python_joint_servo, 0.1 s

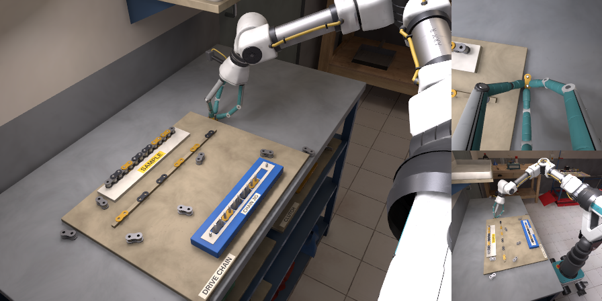R joints -45 115 34 102 95 -47 141, 660 -459 26, 37 9 -93, -31 -93 -21, 10, tips 0 -11 200, 10 6 200, -9 5 200. Torso joints 277. Base. Camera 104 314 694, 43 -63 -65, -84 -54 -3
arm.servo_j([-0.787, 2.009, 0.592, 1.778, 1.652, -0.814, 2.469])
arm.gripper.move(0.010)
arm.move_thumb(0.000, -0.011, 0.200)
arm.move_index(0.010, 0.006, 0.200)
arm.move_middle(-0.009, 0.005, 0.200)
torso.move(0.277)
base.move(0.000, 0.000, 0.000)

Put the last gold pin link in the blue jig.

arm.servo_j([-0.802, 2.014, 0.590, 1.772, 1.648, -0.798, 2.472])
arm.gripper.move(0.002)
arm.move_thumb(0.000, -0.006, 0.200)
arm.move_index(0.006, 0.003, 0.200)
arm.move_middle(-0.005, 0.003, 0.200)
